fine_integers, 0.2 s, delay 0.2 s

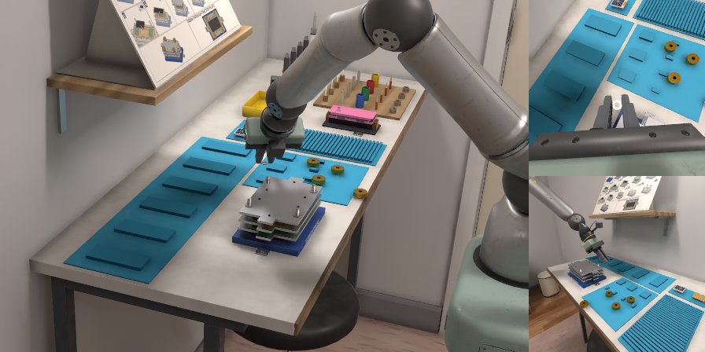R 570 -174 99, 32 -51 -80, -86 -51 -2, 14. Camera 67 1387 839, 28 -86 -43, -94 -33 5
56958,-17399,9868,23652,-13529,8083,1426

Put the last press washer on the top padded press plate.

54768,-13456,9786,23654,-13526,8082,1236
